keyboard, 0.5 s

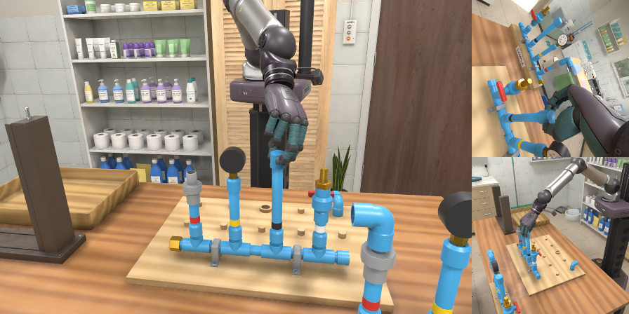R 78 230 615, -30 95 -12, 35 0 -94, 21, tips 11 26 124, 23 61 124, 7 61 124, -10 43 56, -22 42 51. Base. Camera 1243, -1 35 94, 100 3 0

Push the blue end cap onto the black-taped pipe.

> r17 s1 x14 thumb -3 -20 12 index 1 9 4 middle 0 8 5
